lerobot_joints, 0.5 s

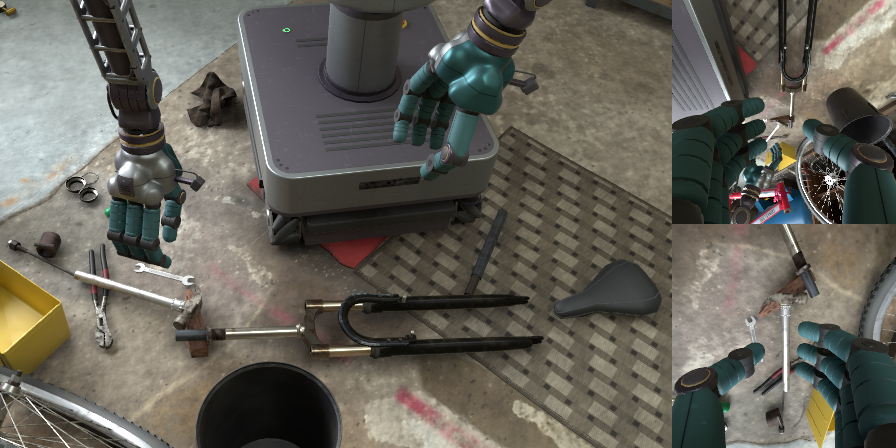R joints 51 92 -15 83 -30 -24 14, 382 -512 190, 25 -1 -97, 82 -54 22, 51, tips 0 -46 232, 37 33 235, 0 33 235, -37 33 235. L joints -15 73 -15 114 121 13 64, 502 -16 512, 0 -28 -96, 100 -7 3, 58, tips 0 45 232, 37 -42 234, 0 -42 235, -37 -41 234. Torso joints 16. Camera 1372 -420 1402, -62 18 -76, 20 98 7
{"right_j1.pos": 50.5, "right_j2.pos": 92.5, "right_j3.pos": -14.6, "right_j4.pos": 82.6, "right_j5.pos": -29.9, "right_j6.pos": -23.9, "right_j7.pos": 13.6, "right_grip.pos": 25, "right_thumb_x.pos": 0.0, "right_thumb_y.pos": -45.5, "right_thumb_z.pos": 232.2, "right_index_x.pos": 36.8, "right_index_y.pos": 33.3, "right_index_z.pos": 234.9, "right_middle_x.pos": 0.0, "right_middle_y.pos": 33.3, "right_middle_z.pos": 234.9, "right_ring_x.pos": -36.8, "right_ring_y.pos": 32.7, "right_ring_z.pos": 234.6, "left_j1.pos": -14.5, "left_j2.pos": 73.1, "left_j3.pos": -14.8, "left_j4.pos": 114.2, "left_j5.pos": 121.3, "left_j6.pos": 12.5, "left_j7.pos": 63.6, "left_grip.pos": 29, "left_thumb_x.pos": 0.0, "left_thumb_y.pos": 44.6, "left_thumb_z.pos": 231.6, "left_index_x.pos": 36.8, "left_index_y.pos": -41.6, "left_index_z.pos": 234.3, "left_middle_x.pos": 0.0, "left_middle_y.pos": -41.9, "left_middle_z.pos": 234.6, "left_ring_x.pos": -36.8, "left_ring_y.pos": -41.1, "left_ring_z.pos": 234.4, "t1.pos": 16.2}

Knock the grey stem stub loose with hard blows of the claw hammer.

{"right_j1.pos": 50.5, "right_j2.pos": 92.5, "right_j3.pos": -14.6, "right_j4.pos": 82.6, "right_j5.pos": -29.9, "right_j6.pos": -23.9, "right_j7.pos": 13.6, "right_grip.pos": 19, "right_thumb_x.pos": 0.0, "right_thumb_y.pos": -36.9, "right_thumb_z.pos": 230.9, "right_index_x.pos": 36.9, "right_index_y.pos": 30.7, "right_index_z.pos": 233.8, "right_middle_x.pos": 0.0, "right_middle_y.pos": 30.4, "right_middle_z.pos": 233.7, "right_ring_x.pos": -36.9, "right_ring_y.pos": 30.4, "right_ring_z.pos": 233.4, "left_j1.pos": -14.5, "left_j2.pos": 73.1, "left_j3.pos": -14.8, "left_j4.pos": 114.3, "left_j5.pos": 121.3, "left_j6.pos": 12.5, "left_j7.pos": 63.6, "left_grip.pos": 29, "left_thumb_x.pos": 0.0, "left_thumb_y.pos": 45.5, "left_thumb_z.pos": 231.1, "left_index_x.pos": 36.9, "left_index_y.pos": -42.1, "left_index_z.pos": 234.1, "left_middle_x.pos": 0.0, "left_middle_y.pos": -42.2, "left_middle_z.pos": 234.3, "left_ring_x.pos": -36.9, "left_ring_y.pos": -41.5, "left_ring_z.pos": 234.5, "t1.pos": 16.2}
